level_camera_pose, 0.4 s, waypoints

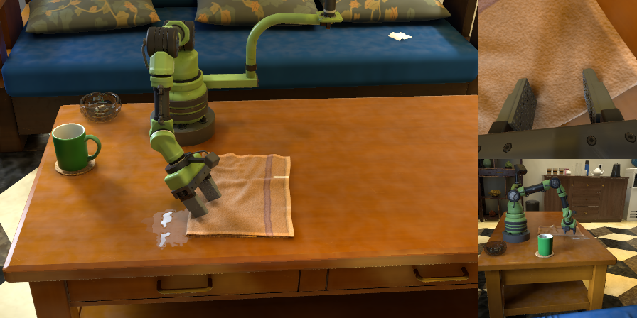R -65 840 1114, 53 82 -23, -40 0 -92, 56. Camera 866, 1 54 84, 100 -1 0
R484710529553582477460500408056

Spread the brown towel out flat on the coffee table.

R474710521551583478460501408056
